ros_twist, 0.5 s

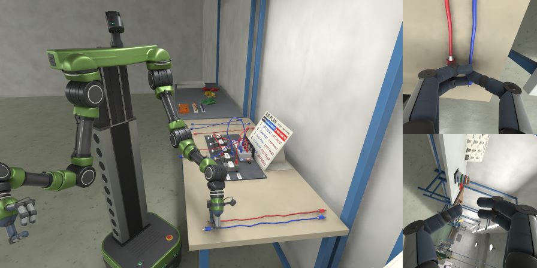R 403 -612 282, 97 18 -16, 8 42 91, 24, tips 0 -21 130, 12 20 130, -12 20 131. L 679 -51 29, -5 -1 -100, 71 -70 -3, 0, tips 0 4 129, 12 -4 131, -12 -7 130. Base. Camera 1108 -686 804, -57 72 -40, 78 62 0

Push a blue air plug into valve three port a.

right_twist: {linear: {x: -0.001, y: 0.000, z: 0.000}, angular: {x: 0.00, y: 0.00, z: 0.00}}
right_gripper: {position: 0.024}
right_thumb: {thumb_x: 0.000, thumb_y: 0.000, thumb_z: 0.000}
right_index: {index_x: 0.000, index_y: 0.000, index_z: 0.000}
right_middle: {middle_x: 0.000, middle_y: 0.000, middle_z: 0.000}
left_twist: {linear: {x: 0.001, y: -0.001, z: -0.036}, angular: {x: 0.00, y: 0.01, z: 0.00}}
left_gripper: {position: 0.014}
left_thumb: {thumb_x: 0.000, thumb_y: 0.027, thumb_z: 0.002}
left_index: {index_x: 0.000, index_y: -0.024, index_z: 0.002}
left_middle: {middle_x: 0.000, middle_y: -0.021, middle_z: 0.002}
cmd_vel: {linear: {x: 0.000, y: 0.000}, angular: {z: 0.000}}
